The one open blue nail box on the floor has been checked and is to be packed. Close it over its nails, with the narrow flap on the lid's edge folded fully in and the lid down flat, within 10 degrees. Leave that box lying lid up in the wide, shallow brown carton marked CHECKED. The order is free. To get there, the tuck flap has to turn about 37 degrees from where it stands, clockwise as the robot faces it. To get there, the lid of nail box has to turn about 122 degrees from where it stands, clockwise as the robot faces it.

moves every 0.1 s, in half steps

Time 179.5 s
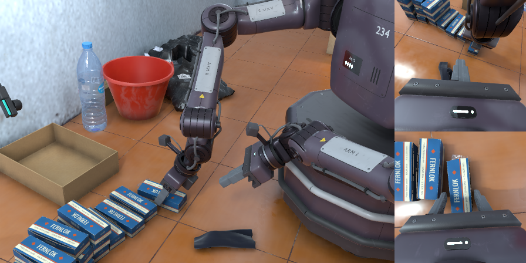C531 R485692484459589520546501589062e518583527 L521660458426567512515500599000e589594372

hold
R500500500500500500494
hold
hold
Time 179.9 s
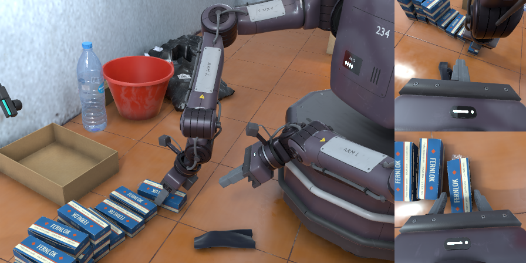C531 R485692484459589520546501589062e518583527 L521660458426567511515500599000e589594372

hold
hold
R500498500500500500494
hold
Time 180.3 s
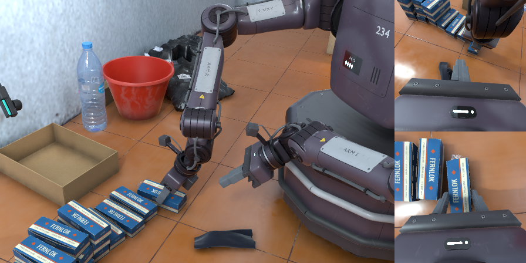C531 R485692484459589520546501589051e518583527 L521660458426567511515500599000e589594372

R500498500500500500494
hold
R500498500500500500494
R500490500
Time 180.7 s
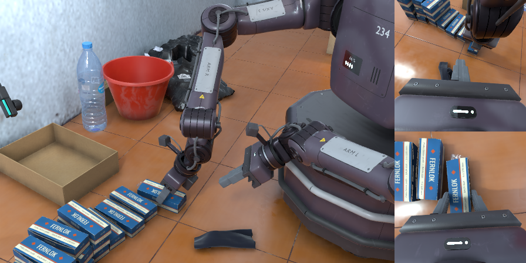C531 R485692484459589520546501589049e518583527 L521660458426567511515500599000e589594372

R500470500
R498448500
R500426498
R502414500e495454516
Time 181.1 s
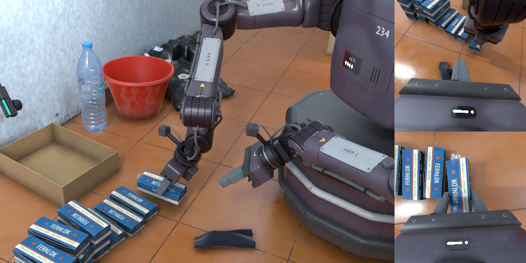C531 R485683484460589520546501589049e517578530 L521660458426567511515500599000e589594372

R500406500e497446514
R500418502e498446508
R500454500e500468500
Re500490494
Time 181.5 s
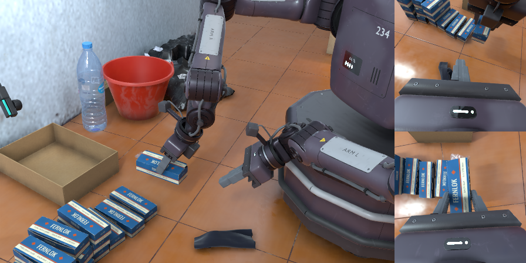C531 R485667484460589520546501589049e517567532 L521660458426567511515500599000e589595372

R500498500
hold
hold
R475496513500492502500
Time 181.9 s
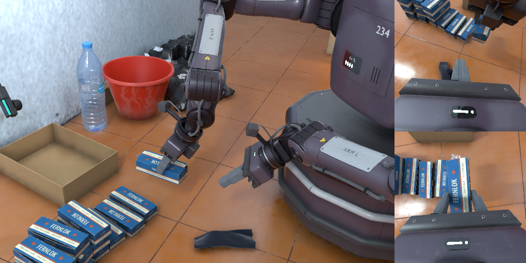C531 R485667484460589520546501589049e517567532 L521660458426567511515500599000e588594372

R447496527500484502500
R426496538500478502500
R412494543500474502500
R404494547500472500500
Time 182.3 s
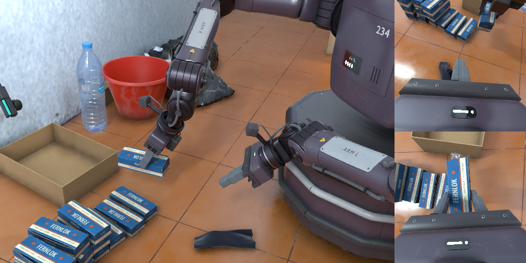C531 R469667491456589514531501595049e517565542 L521660458426567511515500599000e588594372

R404494547500472500500
R404494549500472502500e506512538
R404494547500472504500e508516532
R404494547500472502500e503524520
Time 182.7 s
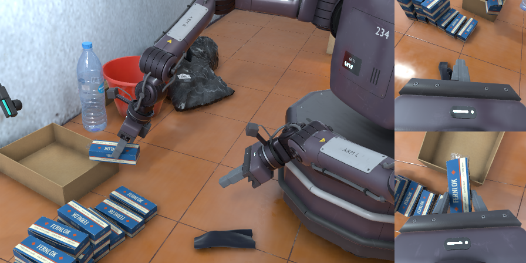C531 R451667501455589505513501599049e519567550 L521660458426567511515500599000e589595372

R404494547500472502500e500524504
R408502549500480502500
R414512542500488502500
R441544527500494502500
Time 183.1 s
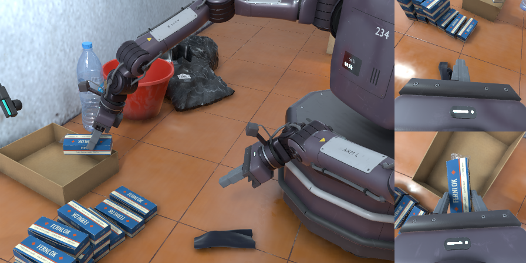C531 R427669512455589497495501600049e518573547 L521660458426567511515500599000e589595372

R473578513
R492580502
R498560498
R502542496
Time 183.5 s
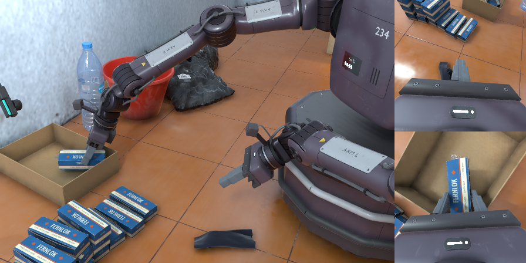C531 R423685514454589496494501600049e519587536 L521660458426567511515500599000e589595372

R504530498
R502520498
R500512500
R502504498
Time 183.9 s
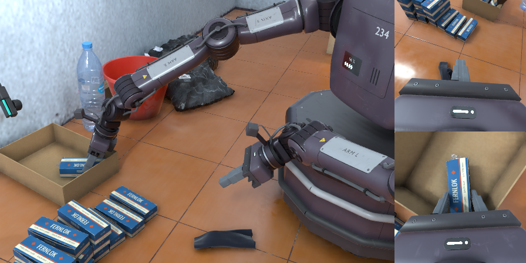C531 R423691514454589496494501600049e521593531 L521660458426567511515500599000e589595372

R502498500
hold
hold
R502500500500500500511
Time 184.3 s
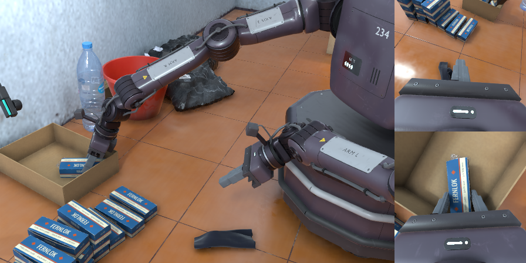C531 R423691514454589496494501600050e521594531 L521660458426567511515500599000e589595372

hold
hold
hold
hold
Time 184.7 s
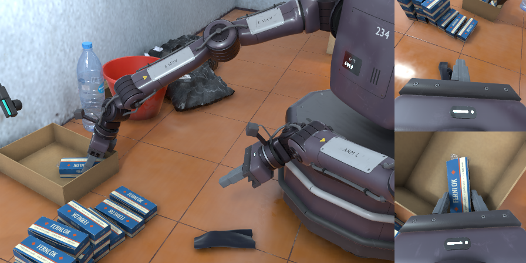C531 R423692514454589496494501600051e521594530 L521660458426567511515500599000e589595372

hold
hold
R508486502
R516470503
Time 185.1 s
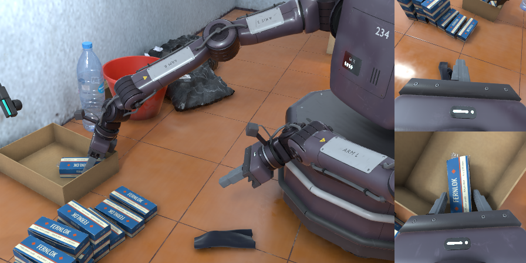C531 R423692514454589496494501600061e520593532 L521660458426567511515500599000e589595372

R518456503
R522456501500500500494 L500498498
R502466502
R472478505
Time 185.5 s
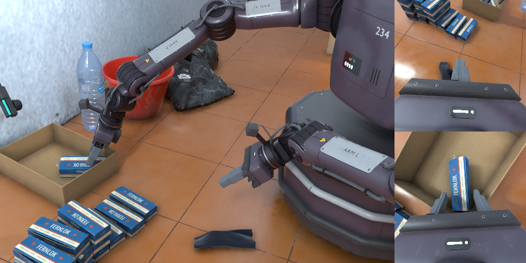C531 R426683515454589496494501600061e519583542 L521660458426567511515500599000e589595372

R472490503
R488498501500500500494
R498508500
R500520500502500502494
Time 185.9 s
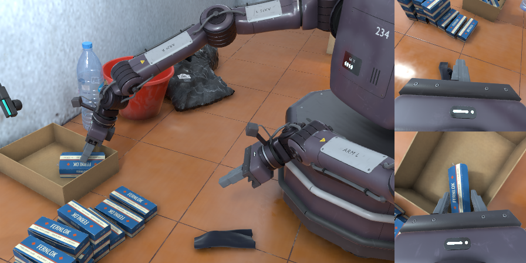C531 R422683515455589496494501600048e519586536 L521660458426567511515500599000e589595372

R502524500
R502524500500500500494
R502514498
R504514504502500500494
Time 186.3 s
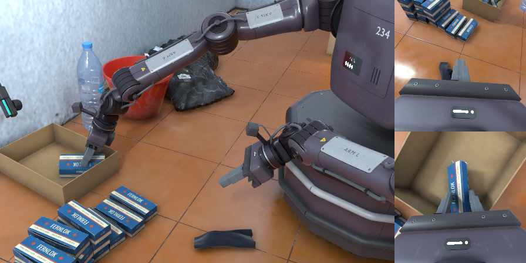C531 R422686515454589496494501600038e520590533 L521660458426567511515500599000e589595372

R504512504
R504512508502500500494
hold
R505512510504500500494
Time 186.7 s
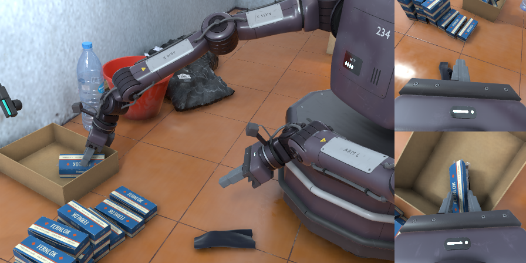C531 R422686514454588494493503600032e520590534 L521660458426567511515500599000e589595372

R505512510
R505502512506502498500
R505472512
R511444509504500500511
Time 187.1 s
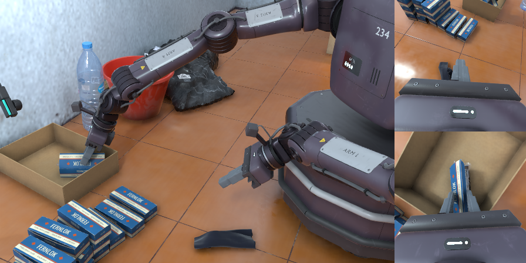C531 R422684514455589495494502600027e519588535 L521660458426567511515500599000e589595372

R520430507
R530430502502500500540
R534430502
R534432502e511448550 L500500500
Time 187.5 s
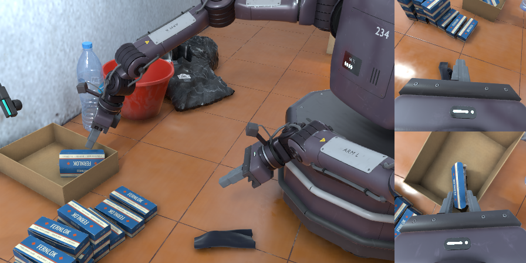C531 R428670516454589497494500600038e519574550 L521660458426567511515500599000e589595372

R530440502e512456539
R522456501500500500500
R512480501
hold
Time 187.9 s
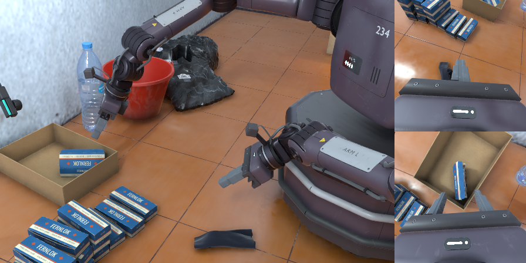C531 R433660516454589497494501600066e521567557 L521660458426567511515500599000e589594372

L502498500
hold
R500506498
R496528498
R492552498500500500496
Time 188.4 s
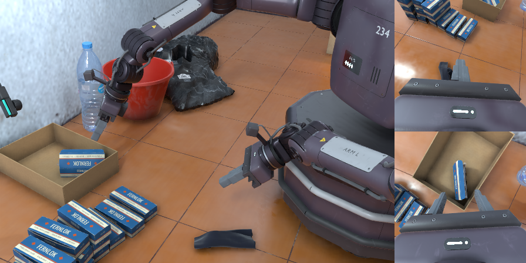C531 R433662516454589497494501600066e520569556 L521660458426567511515500599000e589594372

R490570499
R484576497500500500494
R478576497
R474570497500500502500
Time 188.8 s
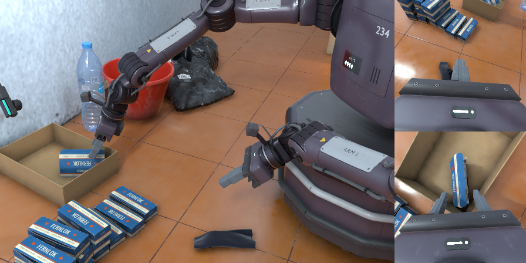C531 R429680515455589497494501600060e519580546 L521660458426567511515500599000e589594372

R476554497
R480540499
R486526499
R492516498
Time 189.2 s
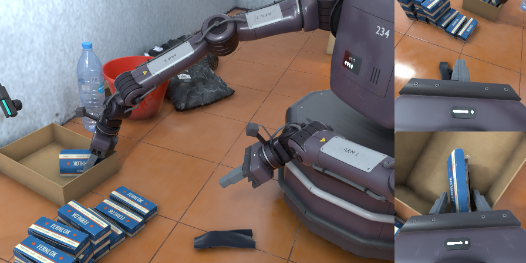C531 R424691515455589496494501600060e520592533 L521660458426567511515500599000e589594372

R496504500
hold
hold
R502498500500500500494
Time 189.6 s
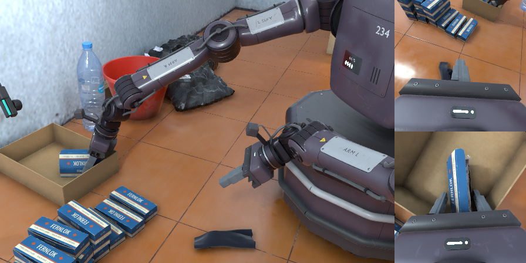C531 R423692515454589496494501600060e521594530 L521660458426567511515500599000e589594372

hold
hold
hold
R502496500500500500494
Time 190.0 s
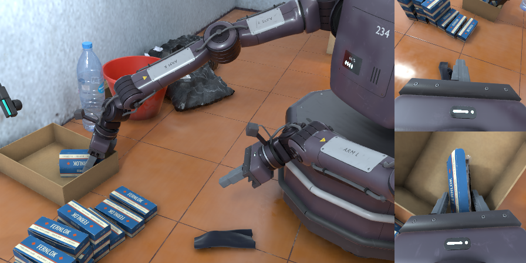C531 R423692515454589497494501600050e521595529 L521660458426567511515500599000e589594372

hold
R502496500500500502494
hold
R502488500500500500500
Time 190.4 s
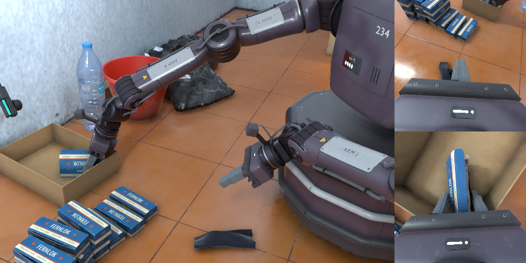C531 R423692515454589497494501600050e521594530 L521660458426567511515500599000e589594372

R502470500
R500446502 L500498500
R500422502
R502410502
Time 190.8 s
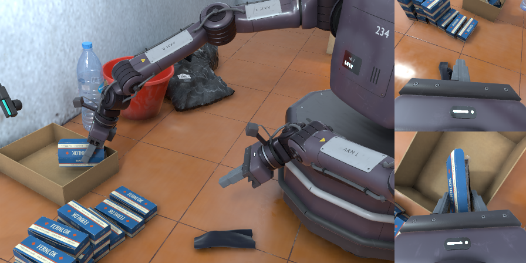C531 R423680515454589497494500600050e519585539 L521660458426567511515500599000e589594372

R500402500
R500416500
R502452500
hold
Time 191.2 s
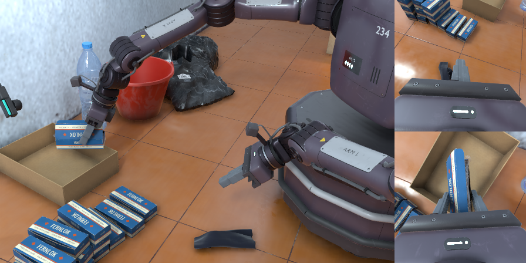C531 R424667515455589497494501600050e518574546 L521660458426567511515500599000e589594372

hold
hold
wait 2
R498494500
hold
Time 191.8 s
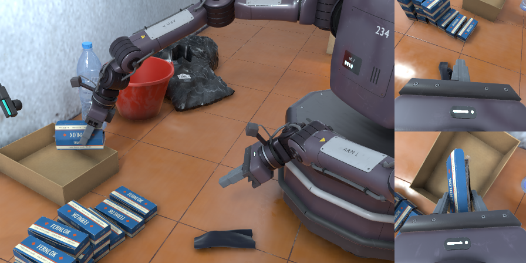C531 R423667515455589497494501600050e518575546 L521660458426567511515500599000e589594372

hold
R526494491500502502500e501486516
R551494479500506502500
R573494470500516500500
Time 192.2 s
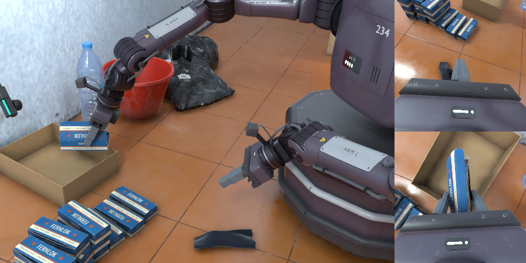C531 R429666513454589498496500600050e519572549 L521660458426567511515500599000e589594372

R586496466500524500500
R592496465500528500500
R592496465498528500500
R592496465498528500500
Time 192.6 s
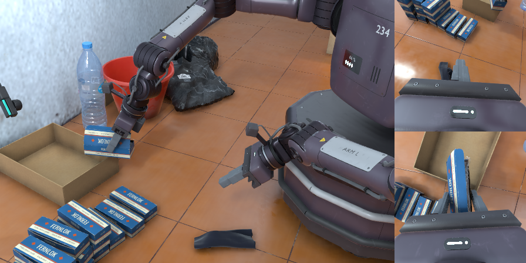C531 R448666505454589506516501599050e520570554 L521660458426567511515500599000e589594372

R594498465500530500500e495500478
R594498463502528498500
R592500465502528498500
R588512465500526500500
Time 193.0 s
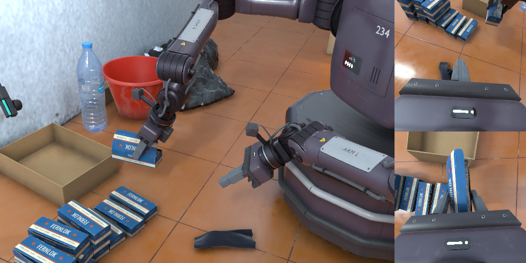C531 R469666497457589516537501593050e519571549 L521660458426567511515500599000e589594372

R580532468500520500500
R553562479500512500500
R522582491
R506576500
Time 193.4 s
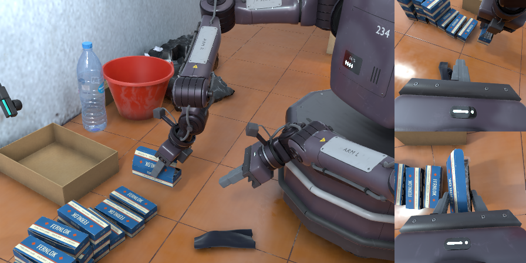C531 R480680493459589520546501589050e518579541 L521660458426567511515500599000e589594372

R502556500
R500538500
R500528500
R500518500
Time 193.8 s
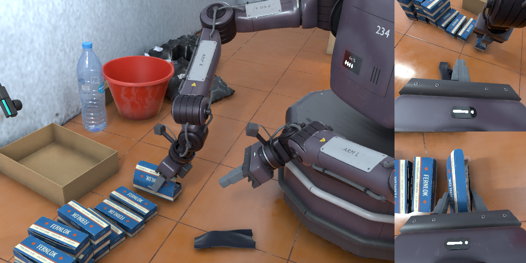C531 R481690493459589520546501589050e519585539 L521660458426567511515500599000e589594372

R500510500
R500504500e499500490
hold
hold
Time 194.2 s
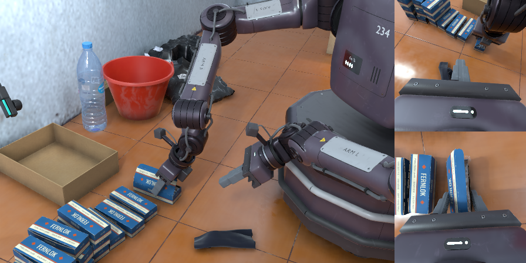C531 R481692493459589520546501589050e519585538 L521660458426567511515500599000e589594372

hold
R500498500500500500510
hold
hold
hold
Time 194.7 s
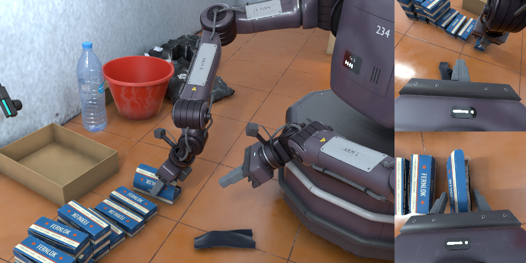C531 R480692493459589520546501589060e519585538 L521660458426567511515500599000e589594372

hold
hold
R496496502500500492500
R488492505499500478500
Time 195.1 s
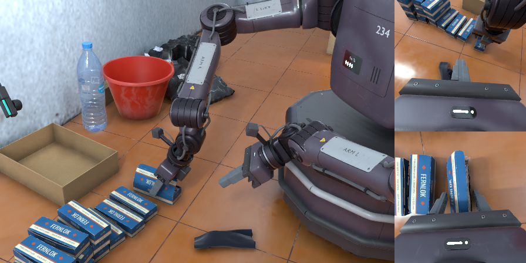C531 R480692493463591520546499589060e519585538 L521660458426567511515500599000e589594372

R482486505496502470500
R482482505496504468500
R486480507496502468500
R490478507494502468500
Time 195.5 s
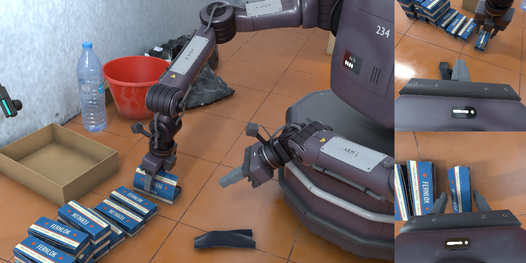C531 R476688494487598518546490588060e518583537 L521660458426567511515500599000e589594372

R494474504494502468500
R502470504496502468500
R508472508497502476500e497484476 L492502508
R513480515497502488500e494478500 L479510523
